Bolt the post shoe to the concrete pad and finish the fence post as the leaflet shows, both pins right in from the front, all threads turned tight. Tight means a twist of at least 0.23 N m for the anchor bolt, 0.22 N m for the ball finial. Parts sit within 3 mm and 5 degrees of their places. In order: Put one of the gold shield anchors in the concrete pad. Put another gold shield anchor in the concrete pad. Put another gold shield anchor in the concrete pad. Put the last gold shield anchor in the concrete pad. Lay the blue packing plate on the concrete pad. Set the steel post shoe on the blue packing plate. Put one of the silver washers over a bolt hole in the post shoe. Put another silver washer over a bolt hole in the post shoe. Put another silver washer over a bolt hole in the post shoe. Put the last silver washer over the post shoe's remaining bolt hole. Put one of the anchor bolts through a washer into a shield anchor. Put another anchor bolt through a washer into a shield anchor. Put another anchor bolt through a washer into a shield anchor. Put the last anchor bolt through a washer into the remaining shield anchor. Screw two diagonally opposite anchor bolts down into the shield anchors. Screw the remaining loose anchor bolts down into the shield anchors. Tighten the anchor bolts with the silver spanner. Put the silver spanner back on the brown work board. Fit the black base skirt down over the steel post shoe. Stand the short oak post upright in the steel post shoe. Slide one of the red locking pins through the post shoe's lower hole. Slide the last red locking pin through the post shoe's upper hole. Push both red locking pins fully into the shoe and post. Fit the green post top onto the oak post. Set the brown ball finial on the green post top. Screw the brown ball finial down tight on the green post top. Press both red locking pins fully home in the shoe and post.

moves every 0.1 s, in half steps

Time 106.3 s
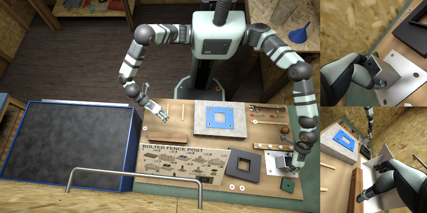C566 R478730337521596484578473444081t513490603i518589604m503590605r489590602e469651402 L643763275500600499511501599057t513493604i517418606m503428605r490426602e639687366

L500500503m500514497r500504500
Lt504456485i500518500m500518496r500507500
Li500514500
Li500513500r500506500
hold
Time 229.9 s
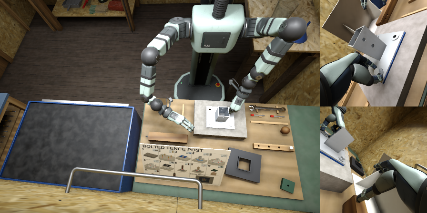C566 R512747325550578463564438454081t513490603i518589604m503590605r489590602e472679395 L581760351500600500548500588013t513477605i513442605m505462553r491464547e617648391

Lr501502505
Li500501500m500500505r501501505
Lm500500505r500500504
Li499500500m500501503r500500503
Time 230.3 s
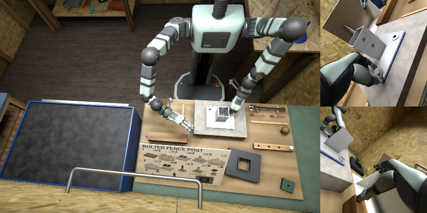C566 R512747325550578463564438454081t513490603i518589604m503590605r489590602e472679395 L581760351500600500548500588014t513479605i513442605m505463560r492466553e617648391

Lm500500502
L503496503m500500501
L506480505
L515464505t500502500i500499500
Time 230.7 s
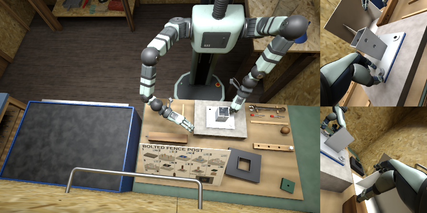C566 R512747325550578463564438454081t513490603i518589604m503590605r489590602e472679395 L582757352500600500548500587015t513480605i512441605m505464562r492466555e618647393

L529464494t500504500i500497500
L544474480t500503500
L562488461500498500500
L574498448500496500500
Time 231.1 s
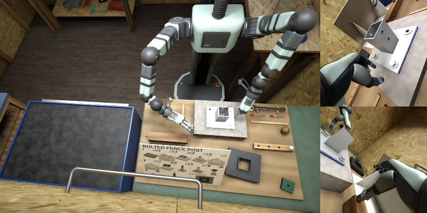C566 R512747325550578463564438454081t513490603i518589604m503590605r489590602e472679395 L593753345500600500547500588019t512483605i512438605m505464562r492466555e626644397

R502500501 L578502443500496500500
L579502442
L579502442500496500500
L579502442
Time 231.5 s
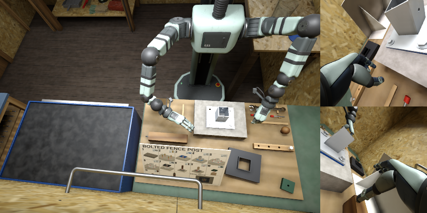C566 R513747325550578463564438454081t513490603i518589604m503590605r489590602e471680395 L610754331500600500545500589019t512483605i512438605m505464562r492466555e636649395

L581502440498496499500
L579502442498496499500
L578502443500496500500
L578502443
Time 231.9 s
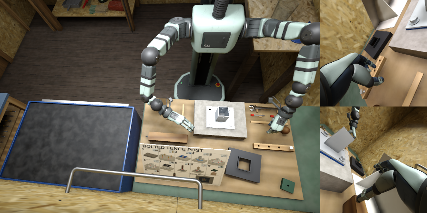C566 R513747325550578463564438454081t513490603i518589604m503590605r489590602e471679395 L628754317500600501543499590019t512483605i512438605m505464562r492466555e643657391

L578500440499496502500
L579500442
L579502442498496499500
L577502442498496499500
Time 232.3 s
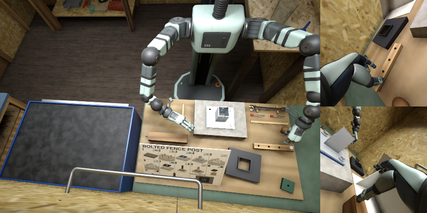C566 R513747325550578463564438454081t513490603i518589604m503590605r489590602e471679395 L645755304500600501540500591019t512483605i512438605m505464562r492466555e647669387

L570500447
L562502453500496500500
L540510472
L519518490
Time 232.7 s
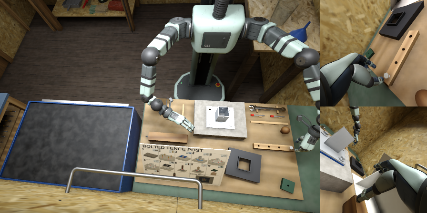C566 R513747325550578463564438454081t513490603i518589604m503590605r489590602e471679395 L657758295500600501539499592019t512483605i512438605m505464562r492466555e649685382

L505512497
hold
hold
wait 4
L496496505
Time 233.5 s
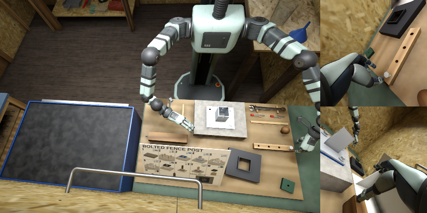C566 R513747325550578463564438454081t513490603i518589604m503590605r489590602e471679395 L657759294500600501539499592019t512483605i512438605m505464562r492466555e650688381

hold
hold
hold
L496516505497500500500
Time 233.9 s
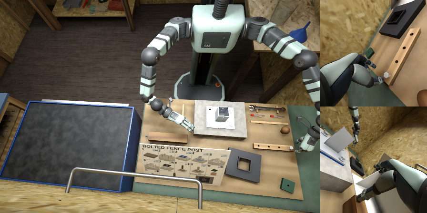C566 R513747325550578463564438454081t513490603i518589604m503590605r489590602e471679395 L657759294500600500539500592019t512483605i512438605m505464562r492466555e649687381

L498532506
L500536506
L499534504
L497530503
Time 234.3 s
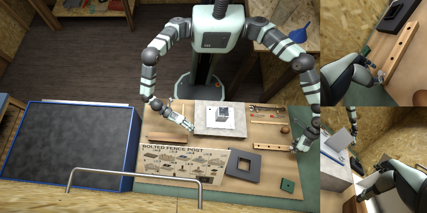C566 R513747325550578463564438454081t513490603i518589604m503590605r489590602e471679395 L657766295500600500539500592019t512483605i512438605m505464562r492466555e650692381

L497524503
L499514504
hold
hold
Lt500497500i500501500
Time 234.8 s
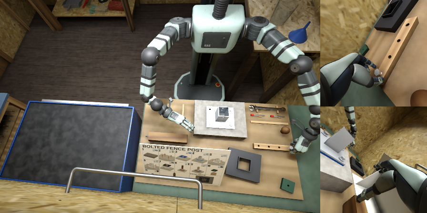C566 R513747325550578463564438454081t513490603i518589604m503590605r489590602e471679395 L657770295500600500539501592019t512483605i512438605m505464562r492466555e649696380

Lt500494500i500504500
Lt500494500
Lt500494500i500504500
Lt500495500i500504500
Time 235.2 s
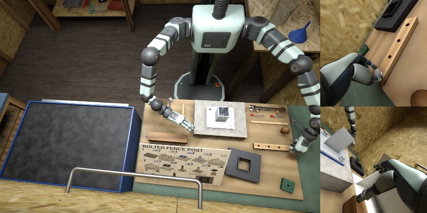C566 R513747325550578463564438454081t513490603i518589604m503590605r489590602e471679395 L657770295500600500539501592010t513476605i513442605m505464562r492466555e649696380

Lt500495500i500504500
Lt500495500i500505500
Lt500500499i500505500
Lt500498499i500501500
